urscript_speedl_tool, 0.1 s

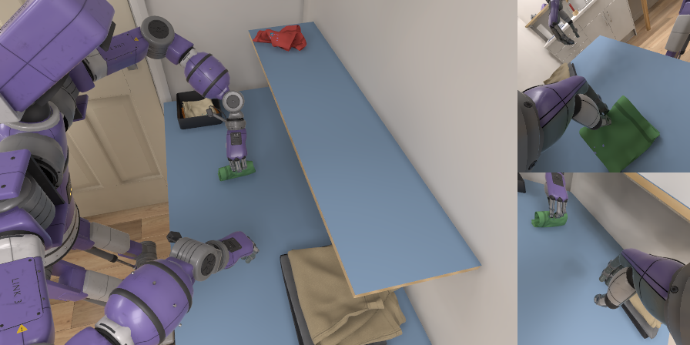R -84 778 380, -6 100 7, 74 0 67, 28, tips 15 25 124, 21 68 125, 4 68 125, -12 69 122. L -103 852 750, 0 100 2, -8 -2 100, 0, tips 15 -37 125, 21 -52 126, 3 -52 126, -13 -47 122. Base. Camera 1700, -2 76 65, 100 3 0

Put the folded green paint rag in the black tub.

speedl(in_tool([0.000, 0.000, 0.000, 0.00, 0.00, 0.00]), a=5) # right
rq_move(181) # right
set_thumb([0.000, 0.000, 0.000]) # right
set_index([0.000, 0.000, 0.000]) # right
set_middle([0.000, 0.000, 0.000]) # right
set_ring([0.000, 0.000, 0.000]) # right
speedl(in_tool([0.001, 0.035, -0.042, 0.00, 0.00, 0.00]), a=5) # left
rq_move(255) # left
set_thumb([0.000, 0.000, 0.000]) # left
set_index([0.000, 0.000, 0.000]) # left
set_middle([0.000, 0.000, 0.000]) # left
set_ring([0.000, 0.000, 0.000]) # left
set_base([0.000, 0.000, 0.00])
